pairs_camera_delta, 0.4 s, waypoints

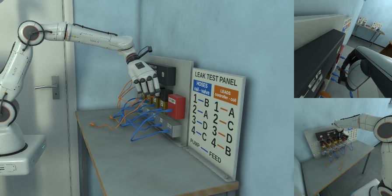R 35 -1 1189, 28 91 32, 37 20 -91, 0, tips 25 53 155, 27 76 157, 10 63 91, -14 60 81, -31 59 74. Base. Camera 436, 2 -98 -21

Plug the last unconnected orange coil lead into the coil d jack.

position x=+4 y=+0 z=+1 rotation rx=-0.3 ry=+1.1 rz=-0.2 grip=+1 thumb thumb_x=+2 thumb_y=+14 thumb_z=-7 index index_x=+2 index_y=-13 index_z=-7 middle middle_x=+0 middle_y=+1 middle_z=-2 ring ring_x=+0 ring_y=+0 ring_z=-2 little little_x=+0 little_y=+1 little_z=-2 | base forward=+0 left=+0 turn_left=+0.0
